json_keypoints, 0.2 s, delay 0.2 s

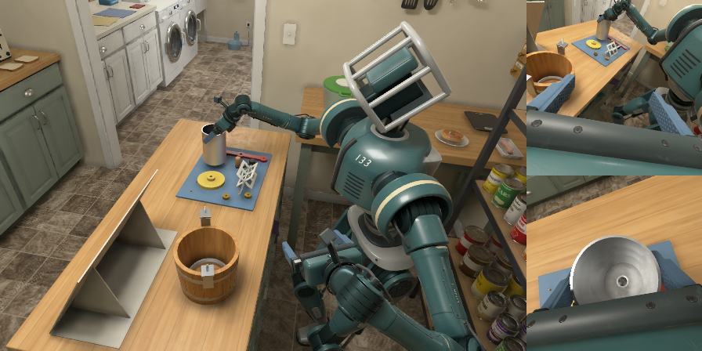R 484 -540 1004, 59 -28 -76, -44 -90 -1, 100. L 313 262 1192, 6 -93 -35, -99 -9 8, 110. Base. Camera 553 764 1772, -18 -78 -60, -98 18 6
{"right": {"points": [413.5, -506.5, 1095.4, 509.8, -485.8, 1004.5, 457.8, -593.4, 1003.5]}, "left": {"points": [306.7, 373.8, 1234.4, 248.8, 255.9, 1197.2, 377.8, 267.7, 1186.4]}, "base": [0.0, 0.0, 0.000]}

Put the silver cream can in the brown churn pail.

{"right": {"points": [404.6, -436.8, 1151.7, 498.1, -415.6, 1061.1, 455.8, -516.8, 1060.2]}, "left": {"points": [306.3, 374.5, 1234.3, 248.5, 256.6, 1197.2, 377.5, 268.4, 1186.4]}, "base": [-0.1, 0.0, 0.000]}
